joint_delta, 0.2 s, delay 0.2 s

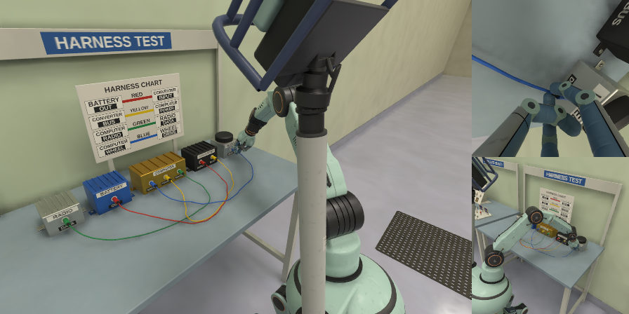R joints 30 31 83 33 35 -53, 591 -277 47, 47 0 -88, 88 1 47, 15, tips 0 28 102, 9 3 147, -8 3 147. Torso joints 177. Base. Camera -214 593 638, 61 -64 -46, -72 -70 2

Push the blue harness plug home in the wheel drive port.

R493518467483510524505t500500500i480493488m522494487 B500500500
